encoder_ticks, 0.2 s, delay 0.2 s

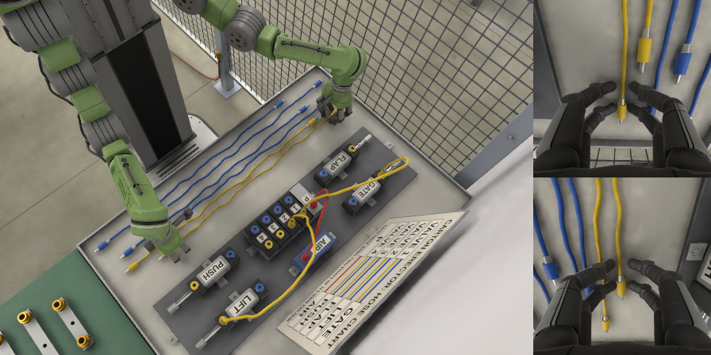R joints 11 2 31 76 58 -142 44, 502 -271 19, 0 3 -100, 100 3 0, 16, tips 18 -16 147, 18 16 146, -18 16 146, -18 -16 146. L joints 22 -4 54 51 47 -128 24, 495 361 15, 0 -3 -100, -100 -2 1, 16, tips 19 16 147, 18 -16 146, -18 -16 146, -18 16 146. Torso joints 754. Base. Camera 881 -294 1159, -29 28 -91, 67 74 1
2174,2074,2403,2917,2705,427,2544,16,18,-16,147,18,16,146,-18,16,146,-18,-16,146,2302,2004,2667,2626,2582,595,2325,16,19,16,147,18,-16,146,-18,-16,146,-18,16,146,754,0,0,2048

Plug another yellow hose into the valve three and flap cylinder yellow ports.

2173,2075,2391,2919,2692,445,2530,16,18,-16,147,18,16,147,-18,16,146,-18,-17,146,2302,2008,2657,2624,2575,606,2319,17,19,17,147,18,-16,146,-18,-16,147,-18,16,147,753,0,0,2048
